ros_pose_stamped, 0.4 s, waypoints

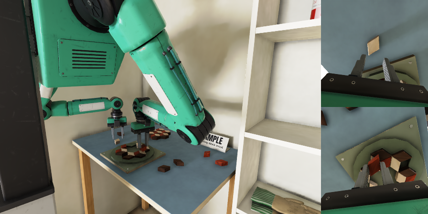R 352 104 78, 0 0 -100, -99 13 0, 28. L 323 344 52, 0 -2 -100, 91 -42 1, 42. Camera -93 -607 452, 60 77 -21, 79 -62 0
right_pose: {position: {x: 0.3519, y: 0.1044, z: 0.0776}, orientation: {x: 0.658, y: -0.753, z: 0.000, w: 0.002}}
right_gripper: {position: 0.0278}
left_pose: {position: {x: 0.3232, y: 0.3436, z: 0.0516}, orientation: {x: 0.843, y: 0.538, z: -0.007, w: 0.009}}
left_gripper: {position: 0.0418}

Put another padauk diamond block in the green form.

right_pose: {position: {x: 0.3682, y: 0.1595, z: 0.0660}, orientation: {x: 0.556, y: -0.831, z: -0.001, w: -0.003}}
right_gripper: {position: 0.0000}
left_pose: {position: {x: 0.3270, y: 0.3694, z: 0.0432}, orientation: {x: 0.776, y: 0.631, z: 0.001, w: 0.000}}
